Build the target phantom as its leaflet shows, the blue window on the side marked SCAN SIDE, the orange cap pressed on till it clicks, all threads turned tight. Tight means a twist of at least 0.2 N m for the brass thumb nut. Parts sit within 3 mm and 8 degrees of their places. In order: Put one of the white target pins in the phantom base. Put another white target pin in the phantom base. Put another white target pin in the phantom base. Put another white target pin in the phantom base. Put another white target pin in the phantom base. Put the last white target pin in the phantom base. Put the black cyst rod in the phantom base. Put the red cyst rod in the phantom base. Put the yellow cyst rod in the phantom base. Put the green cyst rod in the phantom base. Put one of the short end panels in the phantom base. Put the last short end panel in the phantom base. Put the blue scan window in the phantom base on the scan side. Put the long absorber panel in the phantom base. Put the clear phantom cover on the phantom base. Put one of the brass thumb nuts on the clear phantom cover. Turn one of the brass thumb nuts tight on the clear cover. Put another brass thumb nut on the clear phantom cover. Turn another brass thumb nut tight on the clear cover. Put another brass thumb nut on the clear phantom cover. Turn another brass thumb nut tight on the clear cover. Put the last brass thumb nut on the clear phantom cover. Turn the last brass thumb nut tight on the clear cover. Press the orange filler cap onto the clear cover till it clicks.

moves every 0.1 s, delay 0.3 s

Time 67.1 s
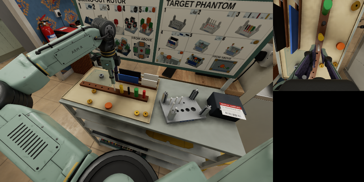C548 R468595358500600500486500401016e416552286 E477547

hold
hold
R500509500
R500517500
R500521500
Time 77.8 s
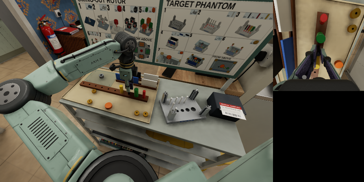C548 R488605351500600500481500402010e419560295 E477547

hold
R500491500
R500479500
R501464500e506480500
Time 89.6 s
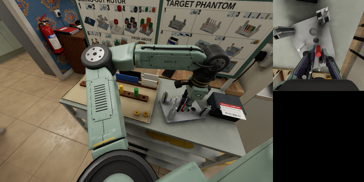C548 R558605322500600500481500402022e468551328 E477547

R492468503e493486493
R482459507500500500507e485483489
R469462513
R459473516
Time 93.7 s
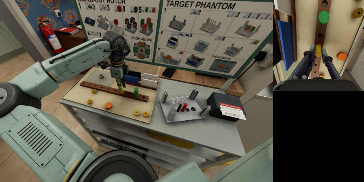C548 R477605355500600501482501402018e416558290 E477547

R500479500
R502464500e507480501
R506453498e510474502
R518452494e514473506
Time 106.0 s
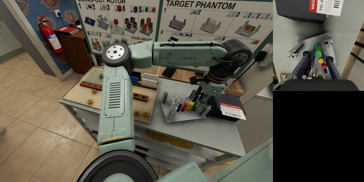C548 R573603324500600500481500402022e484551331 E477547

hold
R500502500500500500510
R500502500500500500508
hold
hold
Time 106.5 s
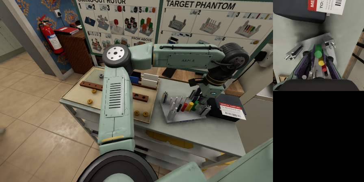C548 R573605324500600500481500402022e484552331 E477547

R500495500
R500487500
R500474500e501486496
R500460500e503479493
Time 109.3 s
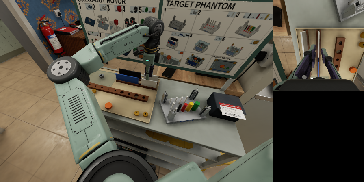C548 R516597369500600500469500405018e444557318 E477547

R500508500
R500515499
R500519500
R500517500
R501511500
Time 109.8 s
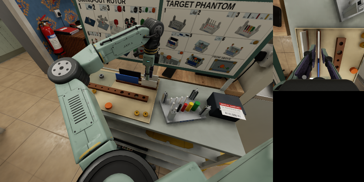C548 R516600368500600500469500405018e443559319 E477547

hold
hold
R500500500500500500482
hold
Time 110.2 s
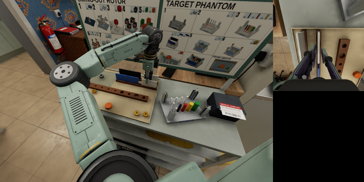C548 R516605368500600500469500405018e443561319 E477547

hold
hold
hold
hold
hold
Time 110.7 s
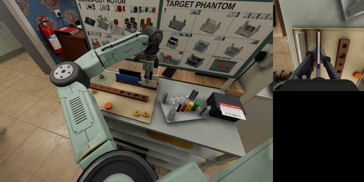C548 R516605368500600500469500405006e443561319 E477547

hold
hold
hold
R500491500
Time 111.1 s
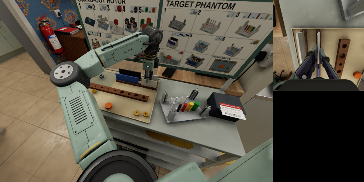C548 R516605368500600500469500405005e443561319 E477547

R500479499e502487498
R501463499500501500500e506478498
R504453498500502500500e511474499
R510448494500505500500e515474500
R518449489500509500500e519475502
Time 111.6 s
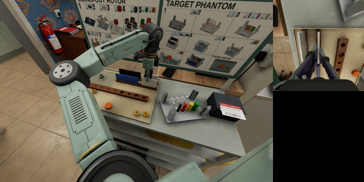C548 R516599368500600500469500405005e444556318 E477547

R528457484500514501500e524479505
R536465480500518501500e528482507
R542475476500522500500e529488508
R545483474500523500500e530492509
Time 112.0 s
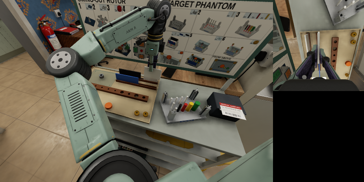C548 R522577365501600500460500408005e452546319 E477547

R548491472500524500500e532496511
R548497472500525500500e533498511
R548501473500525499500e534500510
R548503472499525499500e537502509
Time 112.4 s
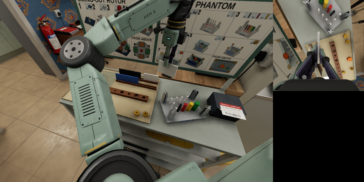C548 R540567354500600500433500426005e465542323 E477547

R548506472499525500500e538504508
R547511473500524500500e538505507
R543519475500522499500e534509507
R536525479500519499500
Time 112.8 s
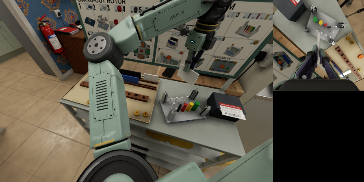C548 R558568344500600500413500452005e477542326 E477547

R524526486500512499500
R511521494500505499500
R503516498
R500510500
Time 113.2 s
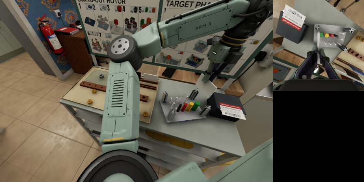C548 R577577332499600500401499485005e493547329 E477547

R499505501500500500500
hold
R500500500
hold
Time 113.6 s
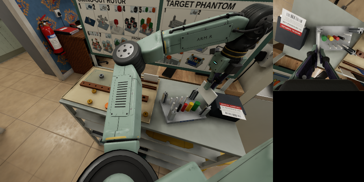C548 R579583331500600500401500487005e493550330 E477547

hold
R500500500
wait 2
R500504500
R500508500
R500511500e498503501
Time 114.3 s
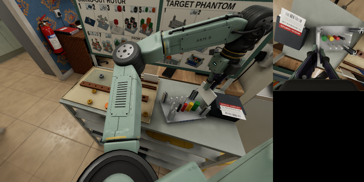C548 R579583331500600500401500488005e493550331 E477547

R500514500e496503501
R500520500
R500525500
R500527500
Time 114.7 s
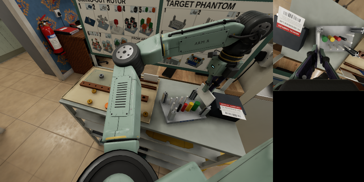C548 R579587331500600500401500488005e493551331 E477547

R500526499
R500520500
R500512500
R500505500
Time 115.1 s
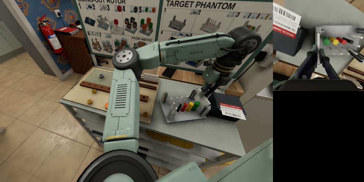C548 R579599331500600500401500488005e491557333 E477547

hold
R500502500
hold
R500502500500500500510
R500502500500500500506
hold
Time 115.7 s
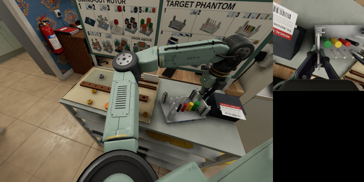C548 R579601331500600500401500488005e491559333 E477547

R500500500
R500498500
R500490500e501491498
R499480501e501487497
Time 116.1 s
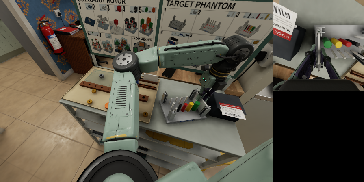C548 R579602331500600500401500488012e491560333 E477547

R496469504500497500500e500484496
R490464509500494500506e495482495
R477468520500487500500e483483494
R465478529500481500500e471488494
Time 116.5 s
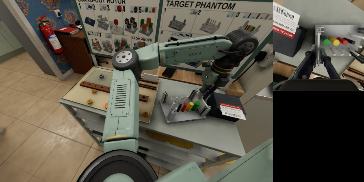C548 R579596332500600500401500487012e491557333 E477547

R458489536500477500500
R458496537500476501500
R458499537500475501500e470499494
R457500537500475500500e469498492
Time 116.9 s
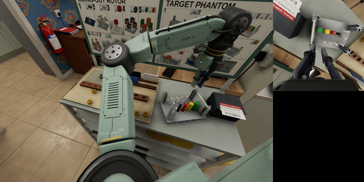C548 R565584343501600500408501462018e480550330 E477547

R457500537500475500500e472499492
R457502537500476501500e477500493
R457505538500475501500e478502493
R458508537501476500500e480503494
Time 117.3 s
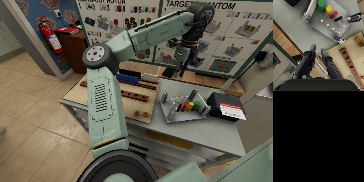C548 R550584357501600500425500434018e470550328 E477547

R461514534501478500500e482507495
R464519531501479501500e485508496
R476521520500486501500
R489520510500493500500
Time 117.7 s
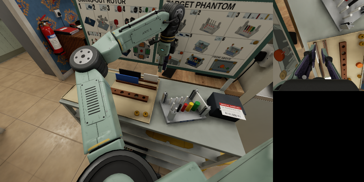C548 R529587375500600500456500410018e459552325 E477547

R497515503
R499510501
R500505500
hold
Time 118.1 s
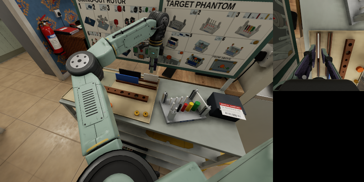C548 R522596381500600499470500405018e455556324 E477547

hold
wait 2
R501508500
R501515500
R500519500
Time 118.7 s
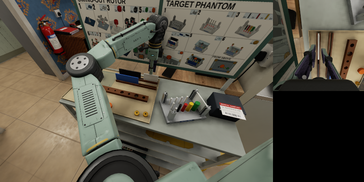C548 R522597381500600500469500405018e455557325 E477547

R500517500e497506500
R500511500
hold
hold
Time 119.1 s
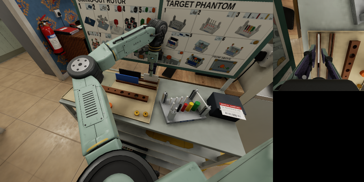C548 R523603381500600500469500405018e454560325 E477547

R500500500500500500482
hold
hold
hold
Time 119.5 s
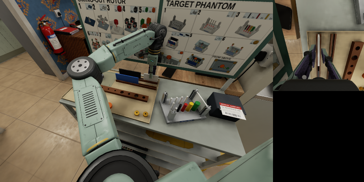C548 R523605381500600500469500405018e454560325 E477547

hold
hold
hold
hold
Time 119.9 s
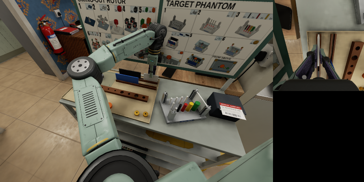C548 R523605381500600500469500405006e454560325 E477547

hold
hold
R500490500
R500479499500499500500
R500463498500498500500
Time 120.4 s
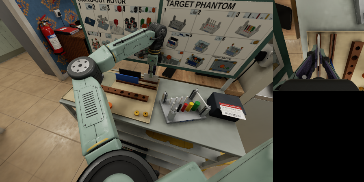C548 R523605381500600500469500405005e454560325 E477547

R501452496500496500500e508474496
R503448490500490500500e509468494
R505450483500484501500e506470491
R506463478500479501500e502477491
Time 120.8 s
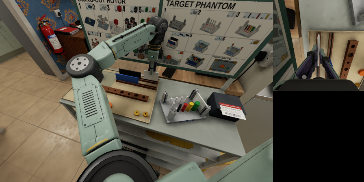C548 R523593380500600500471500404005e456553324 E477547

R506475475500475500500e497481490
R506485474500473500500e494485490
R507492473499473500500e494488490
R507497473499473499500e493489490
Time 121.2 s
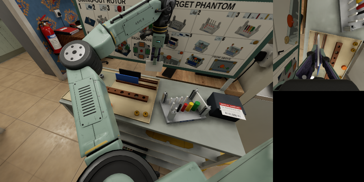C548 R525575373500600501497501400005e457543320 E477547

R507500474499473499500e493489490
R507500474499473500500e494488490
R507500474500473500500e495495494
R507500473500473500500e494501497
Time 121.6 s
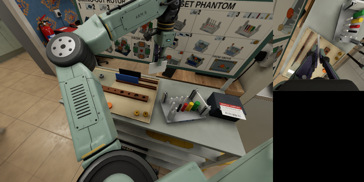C548 R527572361500600501536501407005e453537315 E477547

R507501474499473500500e495499497
R507501474499473500500e497500499
R507500474500473500500e497500498
R507502473500473499500e497498496
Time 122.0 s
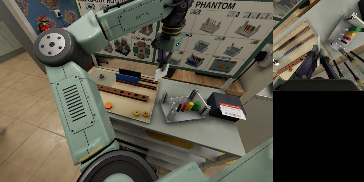C548 R530572350500600501570501428005e451535313 E477547

R507503474499473499500e498500499
R507504474499473500500e499502501
R507506474499473500500e500505503
R506509475500475500500e499506503
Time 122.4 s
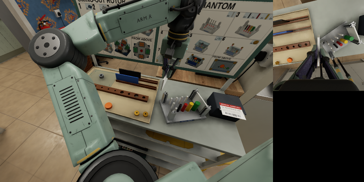C548 R533573338500600501592500461005e450535312 E477547

R506513476500476500500e500509506
R505515483499483500500e499509505
R503516490499490500500
R500513496
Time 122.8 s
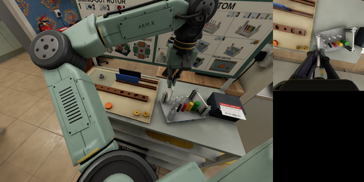C548 R536576327500600501600500499005e450537314 E477547

R500509499500498500500
R500505500
hold
R500501500
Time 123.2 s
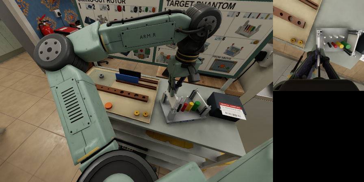C548 R537582323499600500599501512005e449539314 E477547

hold
hold
hold
R499503501
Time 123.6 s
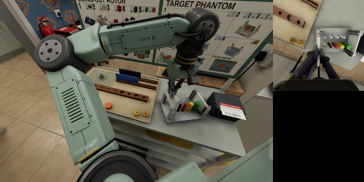C548 R537583323500600500599500513005e449539314 E477547

R499508501
R500512501
R500514500
R500519500
R500524500500500499500
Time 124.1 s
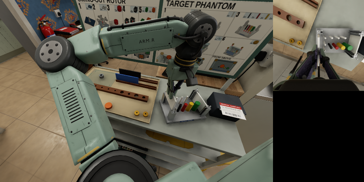C548 R537585324499600500599501513005e449540315 E477547

R500527500
R500526500
R500519500
R500512500
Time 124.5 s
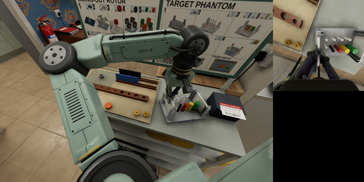C548 R537596324500600500599500513005e448545316 E477547

hold
R500502500
hold
hold
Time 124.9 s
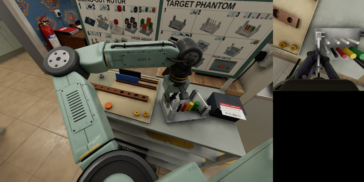C548 R537601324500600500599500513005e447548317 E477547

R500502500500500500510
R500502500500500500506
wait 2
R500495500e500494498
R500487500
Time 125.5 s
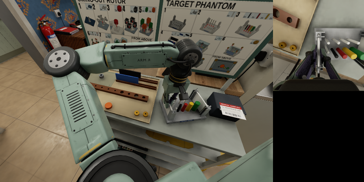C548 R537602324500600500599500513012e447548317 E477547

R497474502500503500500
R492462507500507500500
R485460515500515500506
R475467524500525501500
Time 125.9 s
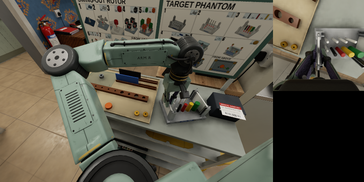C548 R537596324500600500599500511012e447546316 E477547

R466479533500533501500e484512494
R462490537500537500500e480506488
R460496538500538500500e479499483
R460499537500538501500e483498485
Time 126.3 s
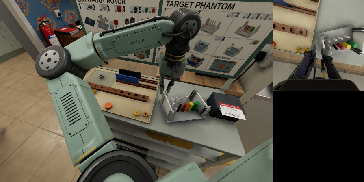C548 R527582334500600500597500478018e443548314 E477547

R459500538501539501500e486501488
R459501539501539501500e488498488
R459502539501539500500e491501492
R460503538500539500500e494500494
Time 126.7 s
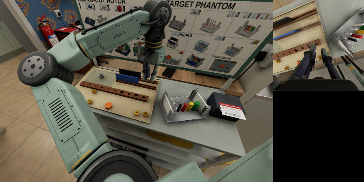C548 R510581350500600499571499429018e435548308 E477547

R459506539501539501500e495504497
R460509538501538501500e497508501
R462516536501537501500e498506501
R467523533501533500500e498508502
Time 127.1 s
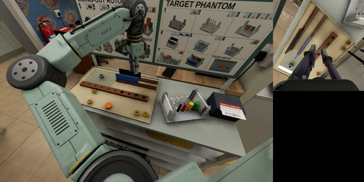C548 R493582366501600499521499402018e432548306 E477547

R475525524501525500500e497513503
R486524514501514501500e496514502
R495519506501505501500e496509499
R499512501e497506499
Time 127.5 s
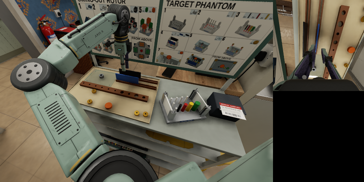C548 R479590379501600499474499403018e431553307 E477547

R500507500
R500504500
hold
R500501500
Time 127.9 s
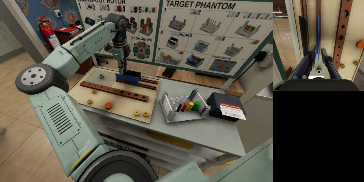C548 R478596381500600500470500405018e430556307 E477547

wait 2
R500507500
R500515500
R500519500
R500517500
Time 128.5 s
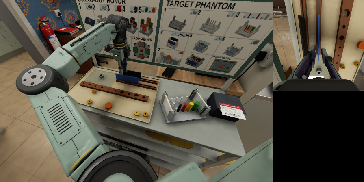C548 R478597381500600500470500405018e430557307 E477547

R500510500
hold
hold
R500500500500501500482
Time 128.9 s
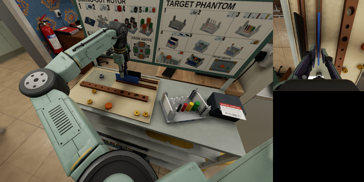C548 R478604381500600500470500405018e429560307 E477547

hold
R500501500500500500500
hold
hold
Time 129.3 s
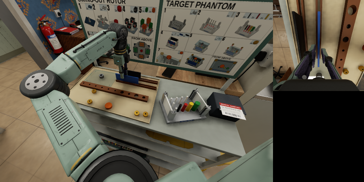C548 R478605381500600500469500405018e429561307 E477547

hold
hold
hold
hold
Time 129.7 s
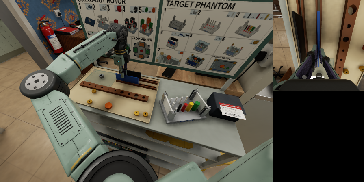C548 R478605381500600500469500405006e428561307 E477547

hold
R500491500e501491498
R500479500
R501462499
R504451496500499500500
